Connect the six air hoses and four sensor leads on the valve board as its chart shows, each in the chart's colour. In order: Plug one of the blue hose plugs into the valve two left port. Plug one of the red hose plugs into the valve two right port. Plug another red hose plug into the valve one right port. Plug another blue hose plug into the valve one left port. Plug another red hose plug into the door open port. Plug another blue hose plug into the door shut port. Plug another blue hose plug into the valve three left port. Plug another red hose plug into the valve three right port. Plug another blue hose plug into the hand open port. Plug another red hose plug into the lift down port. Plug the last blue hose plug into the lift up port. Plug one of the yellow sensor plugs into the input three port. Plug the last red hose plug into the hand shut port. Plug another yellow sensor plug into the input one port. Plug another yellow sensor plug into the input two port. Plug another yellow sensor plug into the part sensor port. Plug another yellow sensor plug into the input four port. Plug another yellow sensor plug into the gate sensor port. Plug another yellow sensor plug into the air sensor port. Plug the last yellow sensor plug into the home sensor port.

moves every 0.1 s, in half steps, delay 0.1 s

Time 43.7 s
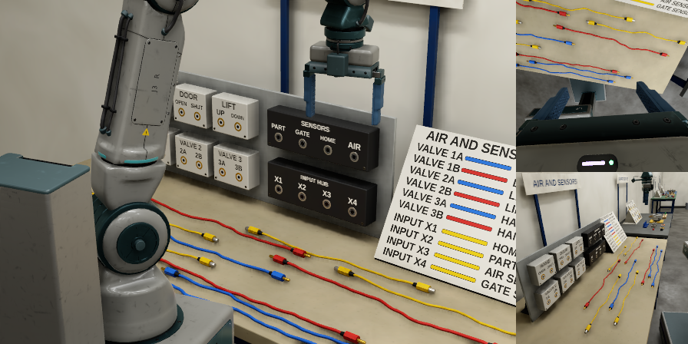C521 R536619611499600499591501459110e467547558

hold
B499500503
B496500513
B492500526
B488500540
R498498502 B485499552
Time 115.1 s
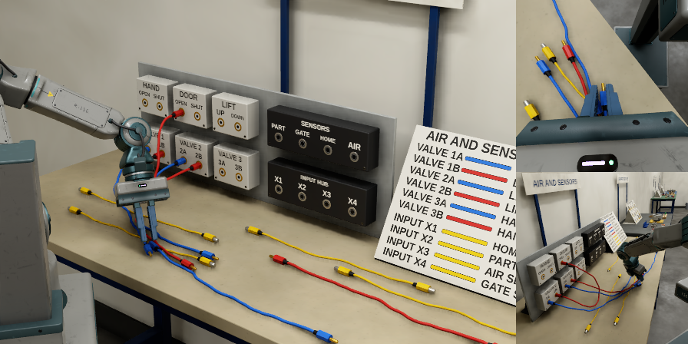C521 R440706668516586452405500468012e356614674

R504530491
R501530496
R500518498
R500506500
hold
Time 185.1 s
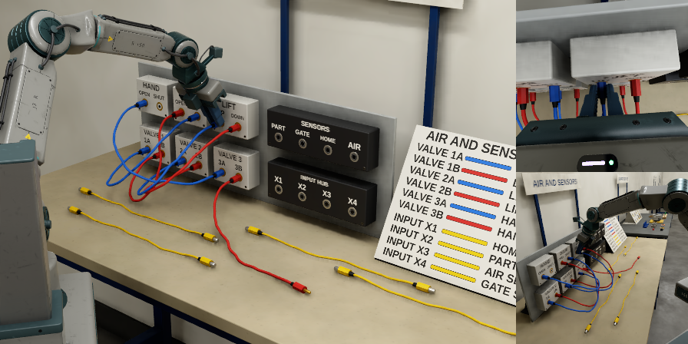C521 R474664746532587538577500436014e393594665

R498498498500500500511
hold
hold
hold
R498498498
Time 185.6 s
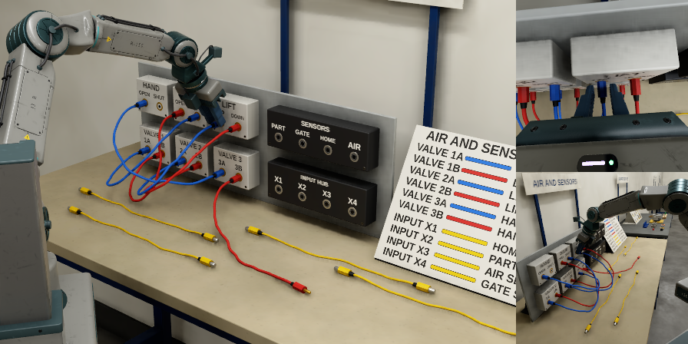C521 R473664746532587538577500436025e393594665

R489480483
R481464463500498500500
R495464438500488500500
R521478421498478500500
R550498412498468500500
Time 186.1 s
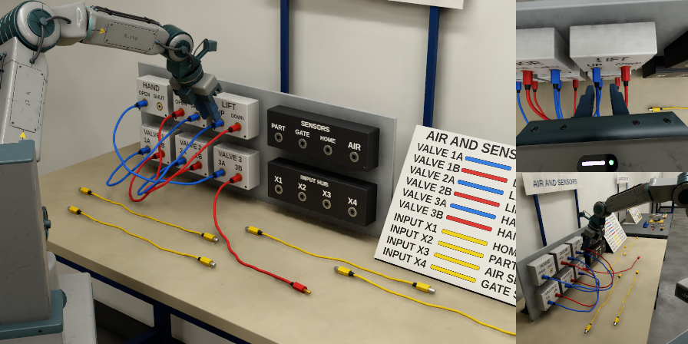C521 R472658737530587540581500441025e391588657

R564516413500462500500
R569526417500460502500e574486461
R569528417498460502500
R564532420498460500500
R566534420500460500500
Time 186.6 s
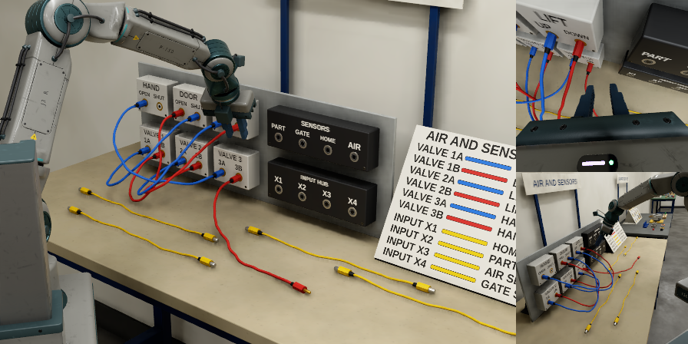C521 R488663715514587547596500471025e408581644

R566538420500460500500
R566542420498458500500
R564544420498458500500
R564546422500460500500
R564546422500460500500
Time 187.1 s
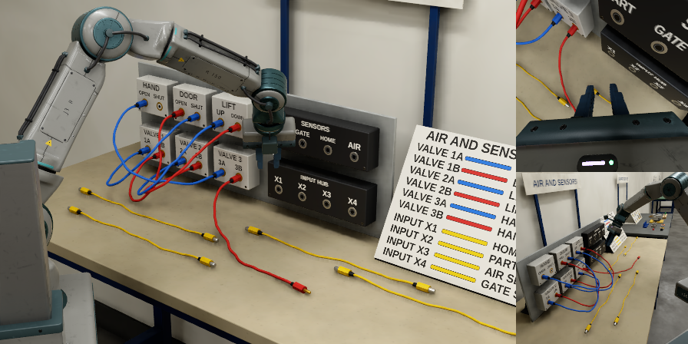C521 R506673694496587549600500508025e429586640

R564546422500460500500e583554493
R564544420498460500500
R564542420498460500500
R565540418500460500500
R567538418500460500500
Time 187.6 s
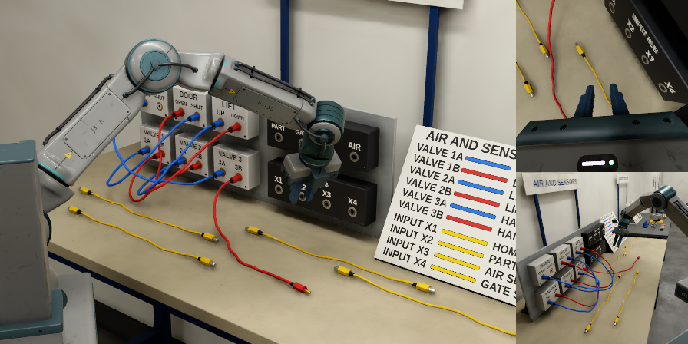C521 R523685673478587544590500544025e451601637

R567538418500462500500
R564542422500462500500
R556546428500462500500
R548550439500466500500
R536546455500474500500
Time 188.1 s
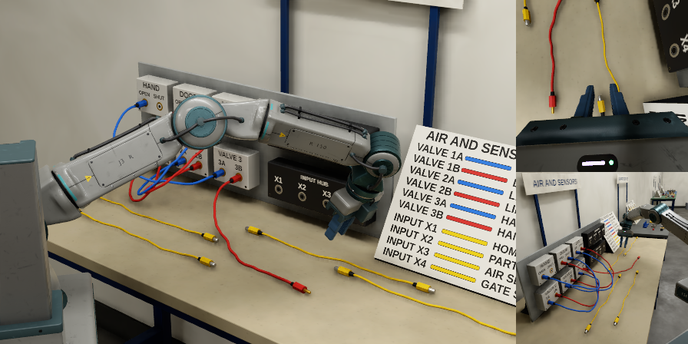C521 R539696652464587534569500572025e473624626

R525538471500482500500
R511522486500490500500
hold
hold
hold
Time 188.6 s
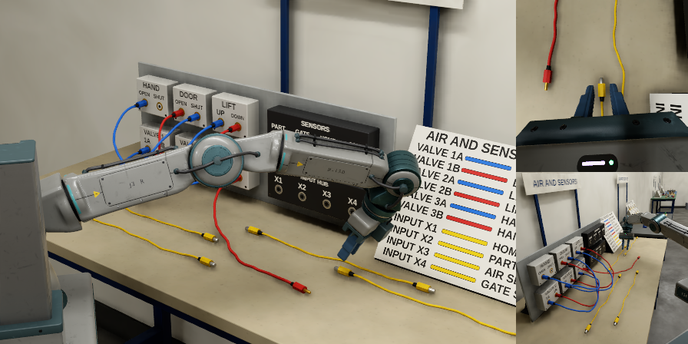C521 R543702646460587530560500580025e480641620

R500518500500504498500
R498536498500506498500
R498540498500506500500
R500532500498506500500
R500528500
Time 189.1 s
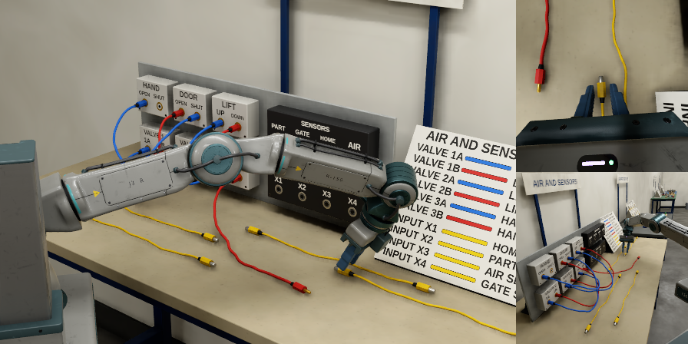C521 R543709646462587532563499578025e480640621

R498522500
R500514498
R500504500
hold
R500500500500500500475
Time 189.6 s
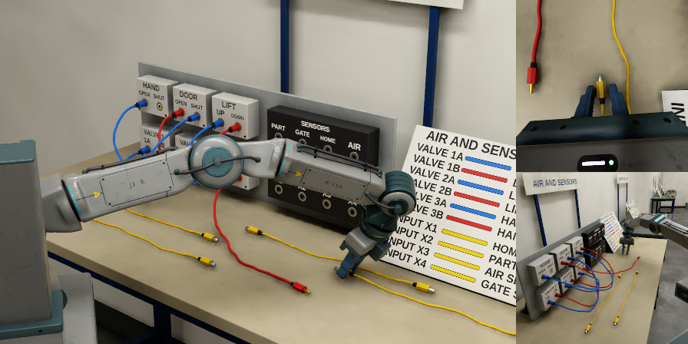C521 R543713646462587531564500577025e480641621

hold
hold
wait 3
R500476502500504500500
R500454502500510500500
R497448503500518500500e484452509
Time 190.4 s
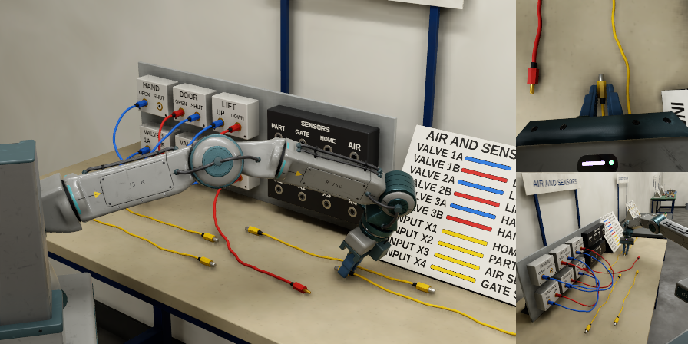C521 R543711646462587532565500576014e480640621

R494460507502526500500
R493468513502530500500
R488470516500532500500
R485470521500534500500
R482474527500536500500
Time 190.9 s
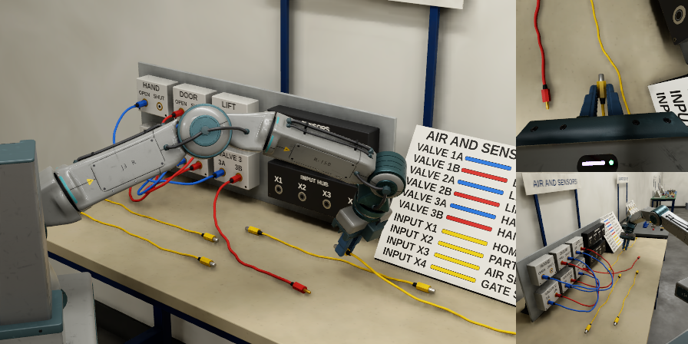C521 R542701649471587540580500559014e474626624

R479478530500536500500
R477480532500536500500
R477484532500538500500
R476486534500538500500
R476490534500538500500e451456528
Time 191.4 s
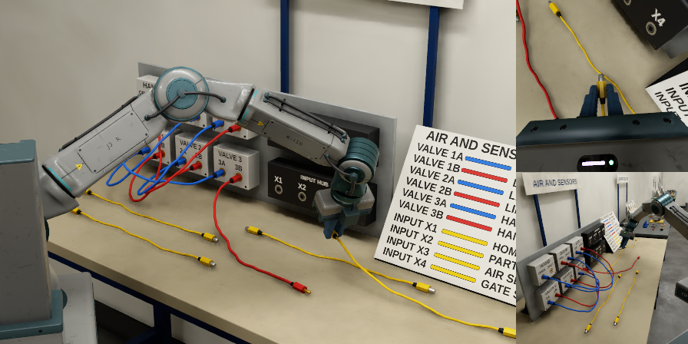C521 R536695657486587548596500529014e464610629

R474490533500538500500
R474490533500538500500
R474490533500538500500
R476492534500538500500
R476492534500538500500
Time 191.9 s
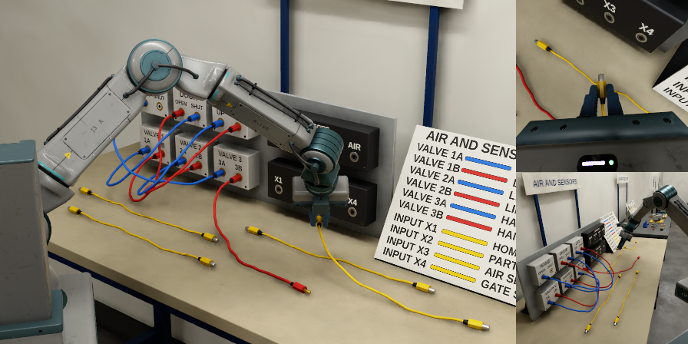C521 R530693666503587550600500494014e451599635

R478494536500538500500
R481496539500538500500
R487500540500536500500
R492502537500536498500
R497506534500532498500
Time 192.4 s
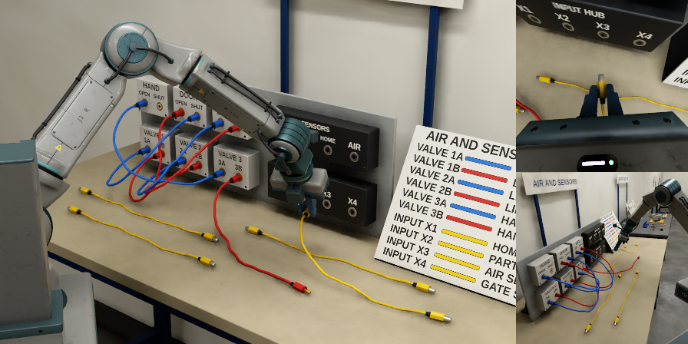C521 R525692676519587546592500461014e440593641

R502508531500528500500
R508510528500526500500
R513514527500524500500
R516518530500516500500
R520522531
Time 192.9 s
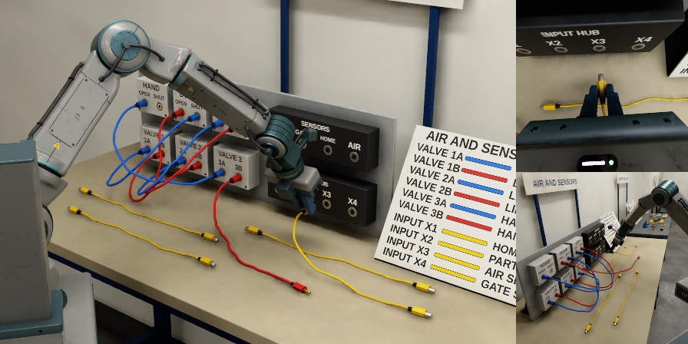C521 R526694684531587539579500438014e435595648

R514516521
hold
R500496500
hold
hold
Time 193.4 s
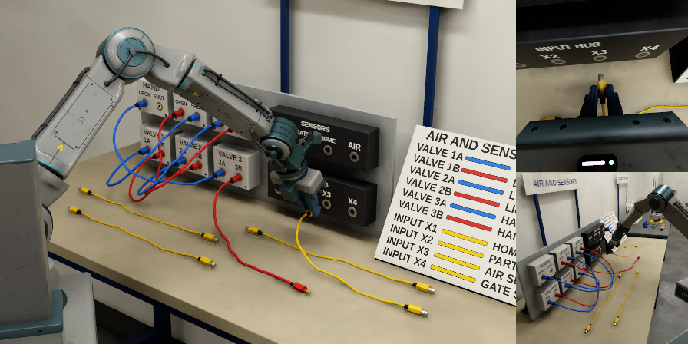C521 R528697688532587538577500436014e437599652

R507502508
R513502515
R517502518
R515500517e504518517
R515498517
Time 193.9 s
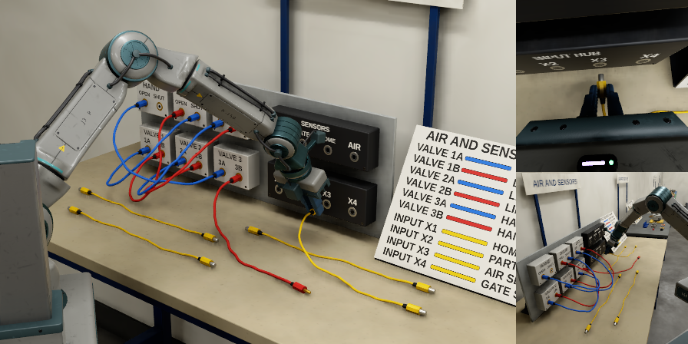C521 R531698691532587538577500436014e438601653

R514500519
R515500517
R513500517
R516500520
R518500520
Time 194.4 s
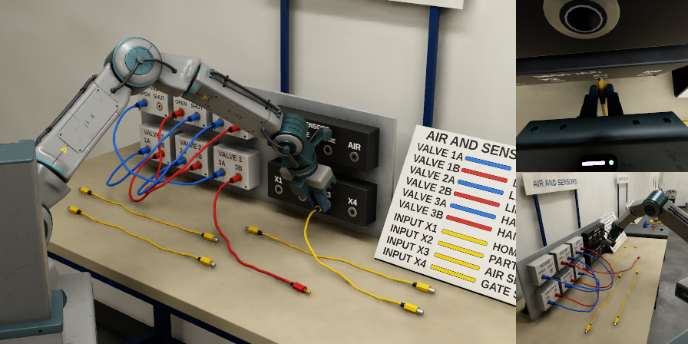C521 R534698694531587538577500436014e440606657

R516500520
R512500513
R508500510
R505500505
R502500500
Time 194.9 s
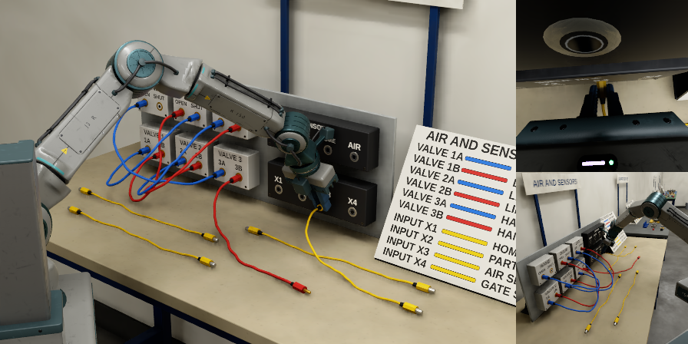C521 R535698695530588537577500436014e440607657

R500500498
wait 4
R500498498
hold
hold
R498500498500502500511
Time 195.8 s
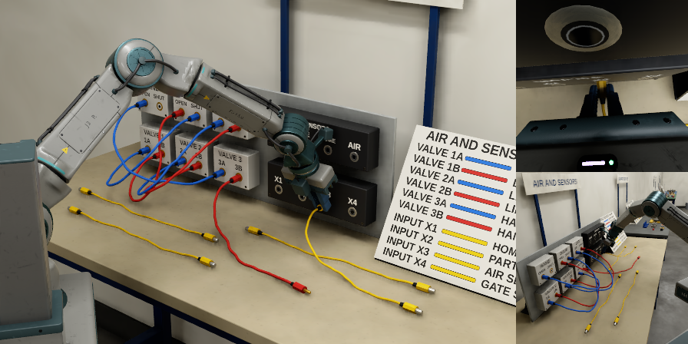C521 R535698695531587538577500436014e440606657

hold
hold
R500498500
R493488492
R480470479
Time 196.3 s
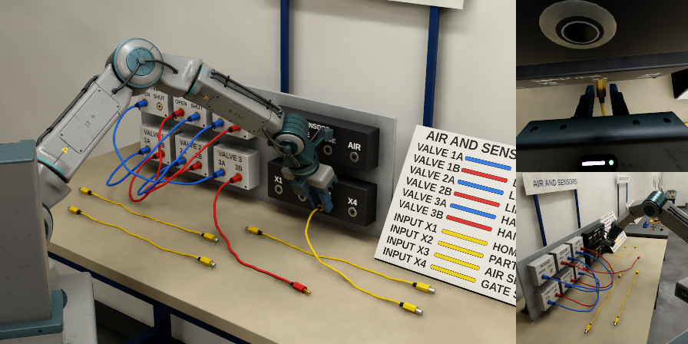C521 R535698695532587538576500435025e440606657

R472462467500504498500
R477468466500514500500
R484480470500524500500
R491486476500528500500
R491490474500532500500
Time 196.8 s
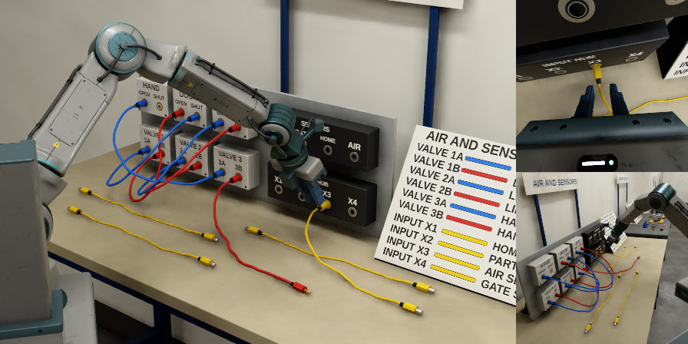C521 R529690687537587534568500427025e433597654

R494494472500536500500
R492496472500536500500
R492498470500538500500
R493498466500538500500
R493500464500538500500e468520536
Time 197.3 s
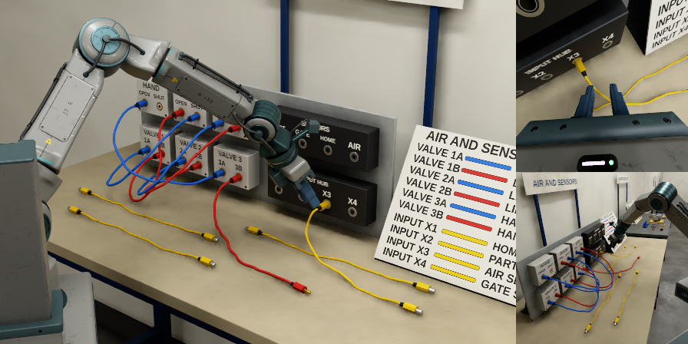C521 R528689679545587520541500409025e424596658

R494502462500540500500e469524538
R494504462500540500500e474526537
R494506460500538500500
R493508458500538500500
R493506458500540500500
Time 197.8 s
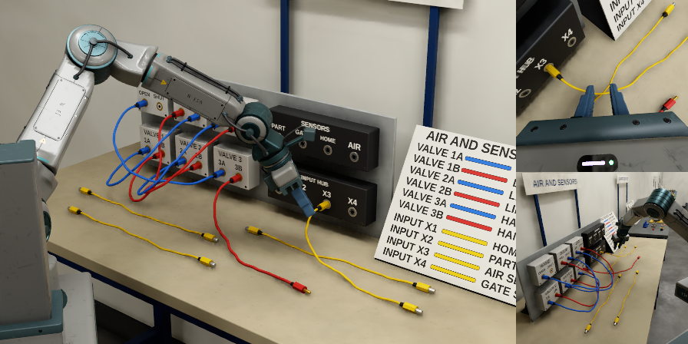C521 R526690669549587503506500400025e417602667

R493506458500540500500
R492508453500538500500
R491508449500538500500
R491508445500538500500
R492508443500538500500
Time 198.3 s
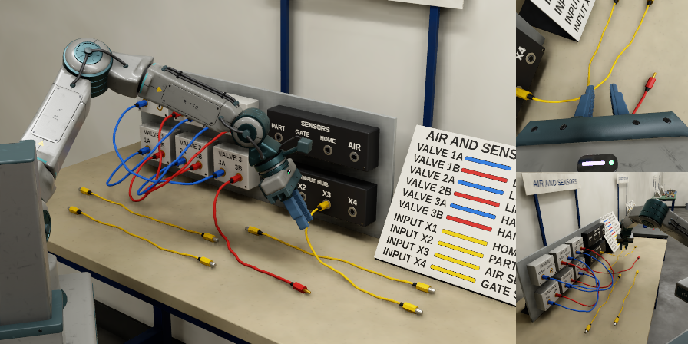C521 R524692657547587486471500404025e414610675

R489512436500540500500e505542524
R486516430500540500500
R485522425498536500500
R486532421500534502500
R488538432500528502500
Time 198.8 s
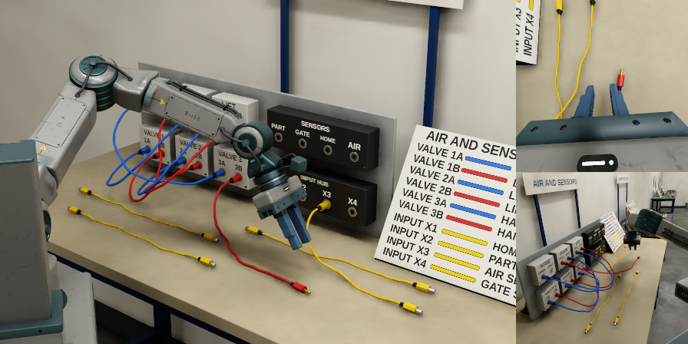C521 R520696639540587470440500420025e415619680

R492540449500518500500
R494530470500510500500
R497514487
hold
hold
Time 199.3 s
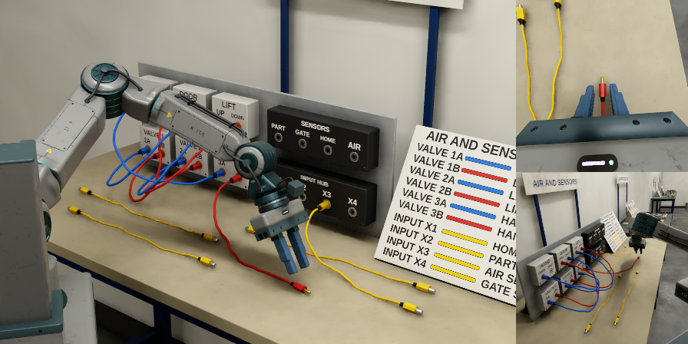C521 R519703629535587466430500428025e421623680

hold
R500518500498502498500
R500536502498506498500e505534513
R500540502498506500500e508534512
R502534502500504500500e507524508
R500526500e505518505
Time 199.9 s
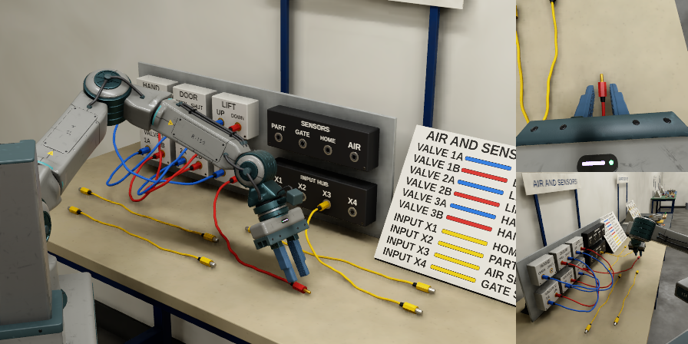C521 R519709630535586464428499430025e421628682

R500522500500502500500e505514503
R500514500e504506501
Re502502500
hold
R500500500
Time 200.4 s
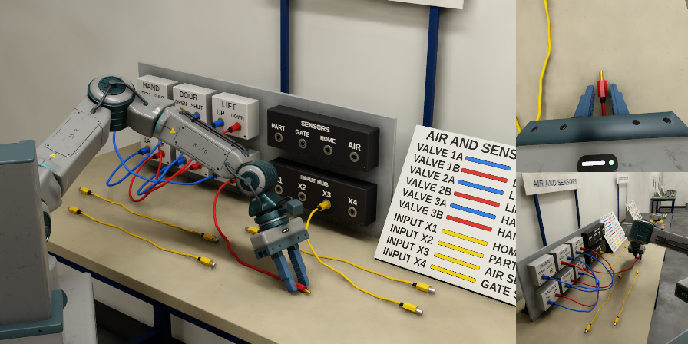C521 R519713630534586463427500431025e423631682

R500500498500500500476
R500500500
hold
hold
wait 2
R494472507500496500500
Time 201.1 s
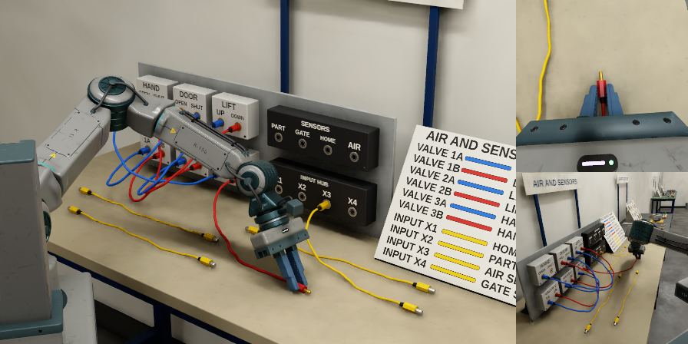C521 R519713630534586463427500431013e423631682

R486442515500490500500
R476428528500480500500
R467432540500472500500
R457440558500466500500e423438488
R446446570500462500500e411444487
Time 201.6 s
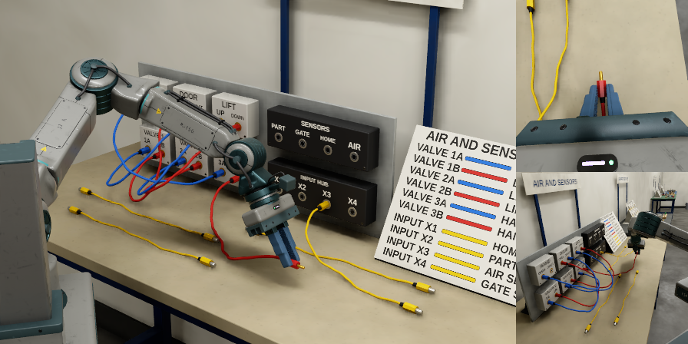C521 R514701635539586468437500422013e413620681

R440454581500462500500e406448482
R436462587500462500500
R434466588500462500500
R432466590500462500500
R432466590500464500500
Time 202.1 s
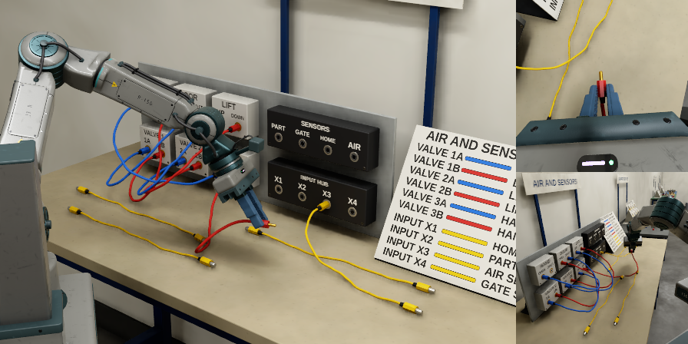C521 R499689656548586484468500405013e389606675

R432468590500464502500e425476469
R432470588500464502500e431480471
R434468590500466500500
R432470590500466500500
R429472591500466500500
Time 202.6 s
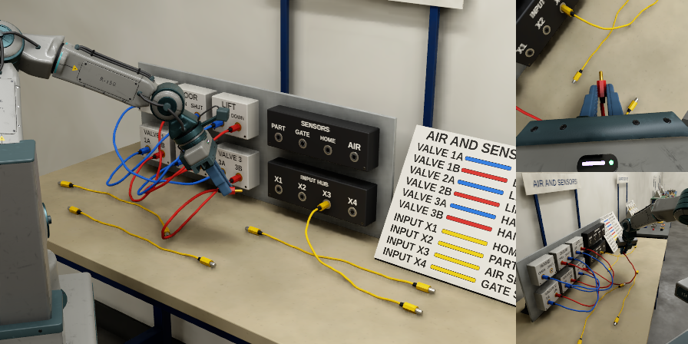C521 R481680680550586500500500400013e369599667

R429472591500468500500
R429472591500470500500
R431474592500470500500e466498478
R429476591502470502500e471500483
R429478591502470502500
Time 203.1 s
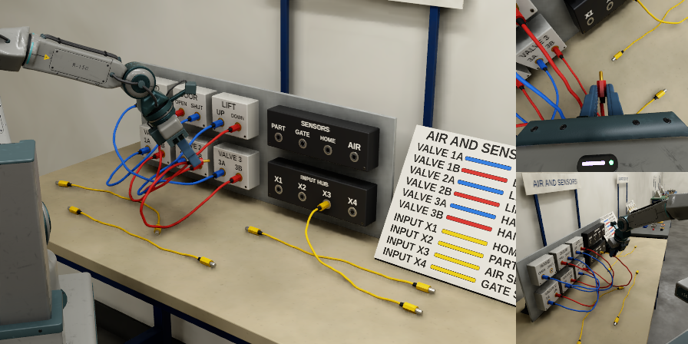C521 R462673704549586514529499404013e357597659

R429478591500472500500
R429478591500472500500
R427480591500472500500
R429480591502474500500e489510506
R429484591502476500500
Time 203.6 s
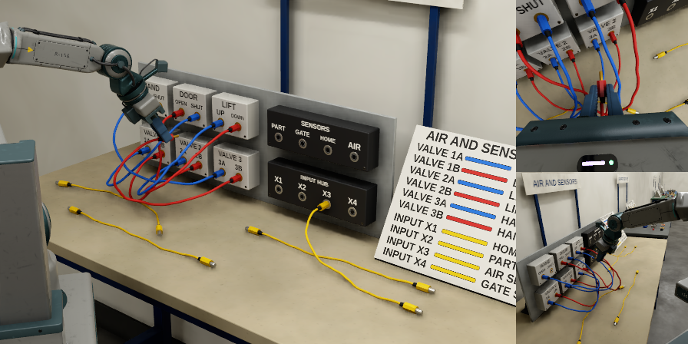C521 R443667728543586526553499415013e352597657

R427484591500476500500
R429484591500476500500
R437486595500478500500
R448492597502480500500e514532538
R474502591502482500500e527534545
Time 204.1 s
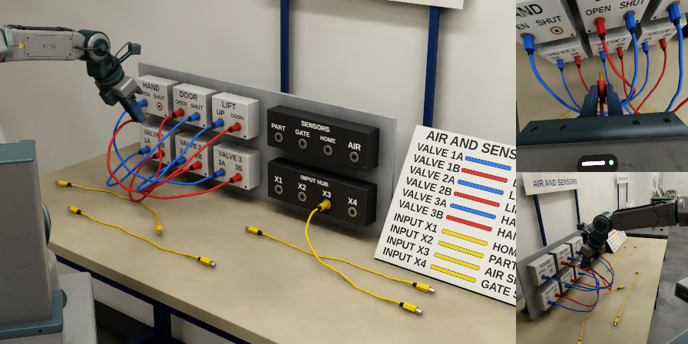C521 R425663752537586534570499428013e351602662

R499510580502484502500e541534548
R521514562e546530545
R527514545
R517508524
hold
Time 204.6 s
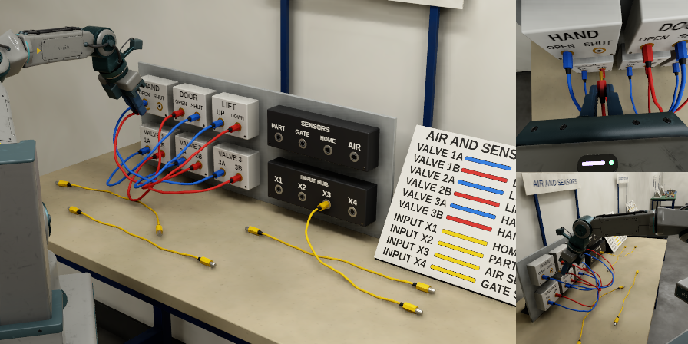C521 R425665771532587538577500436013e360611673

R500500502
hold
hold
R507498506
R512498513
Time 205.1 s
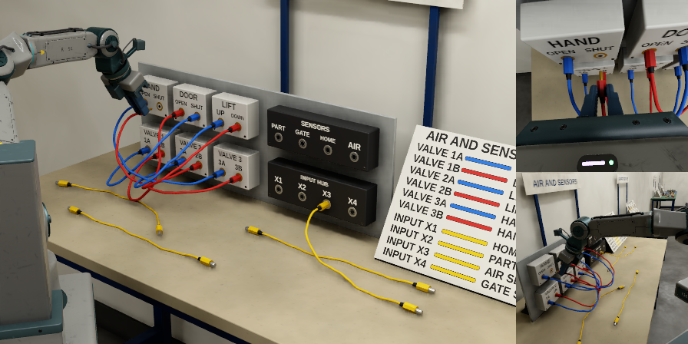C521 R426665772532586539577500436013e361612674

R515500517
R516500520
R515500517
R515500516
R513500515500498500500
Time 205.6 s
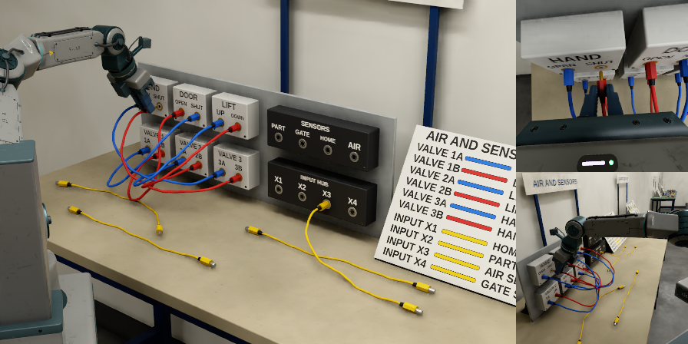C521 R429665777532586539577500436013e366615678

R513500515
R513498517
R514500519
R516500520502500498500
R519500525
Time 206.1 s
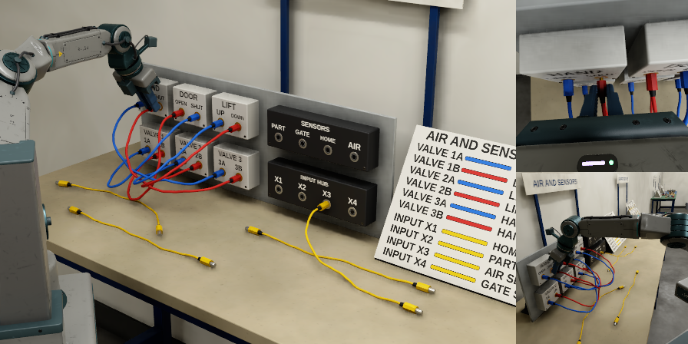C521 R432665779531587538577500436013e372617681

R518500522
hold
R508500510
R503500505
R500500500
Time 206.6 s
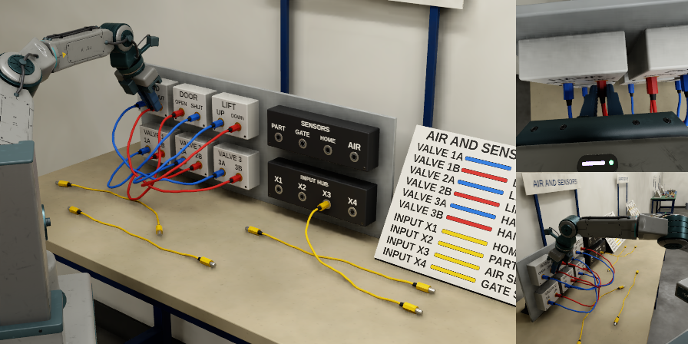C521 R433665780531587537577500436013e373618681

R498498498
R498498498
R496498499
hold
hold
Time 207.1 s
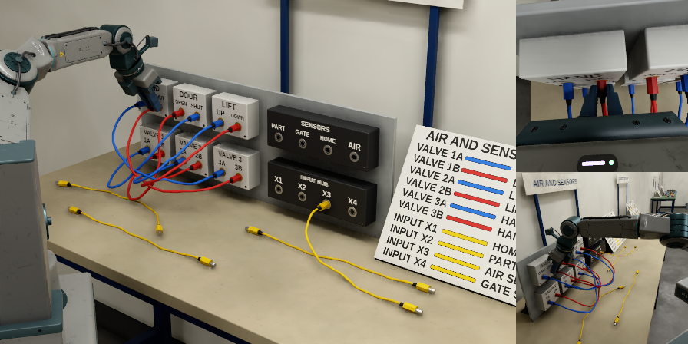C521 R433665780532586539577500436013e371617681

R498498498500500500511
hold
hold
hold
R495490493
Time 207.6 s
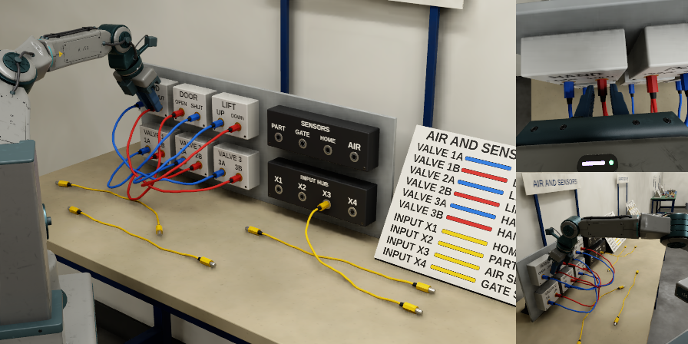C521 R432665780532586539577500436024e371617680

R484472478
R485458458500496500500
R500452441500486500500e477440454
R528456428500476500500
R551466425500470500500
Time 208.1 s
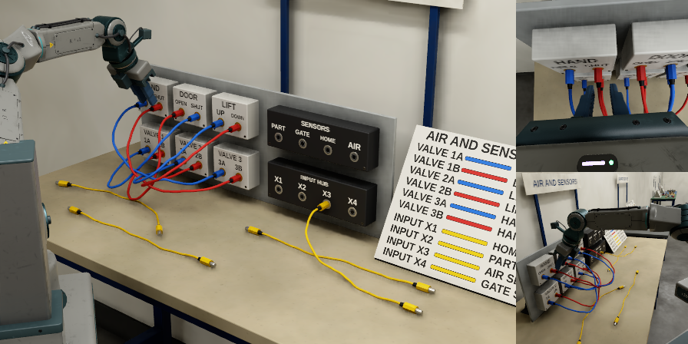C521 R430658772530586540580500440024e367608674

R565476424498466500500
R571482425498464500500
R569482425498464500500e563444452
R570480423498464500500e563454454
R567482424498462500500e565462457
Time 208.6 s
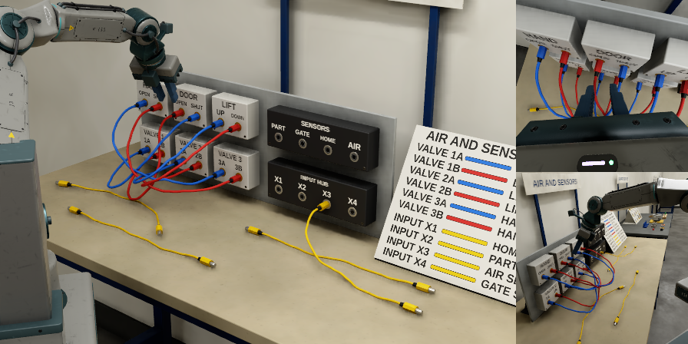C521 R446651753517586548594500467024e378590659

R569482425500462500500e568468461
R569490425500464500500
R569502425498464500500
R567522428498464500500
R564540432500464500500
